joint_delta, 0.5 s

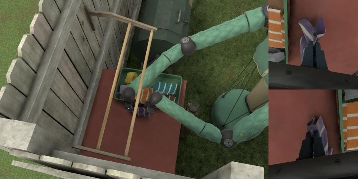R joints 75 4 -74 35 -110 80 54, 1074 -17 131, 7 6 -100, -40 -91 -8, 4. L joints 56 18 -56 77 43 -89 21, 955 37 137, 27 -3 -96, 39 92 8, 3. Torso joints 848. Base. Camera 1043 626 1820, -2 -42 -91, -97 21 -8

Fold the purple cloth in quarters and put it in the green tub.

R501499500499499498500496 L500501500501500497501498 B500500500
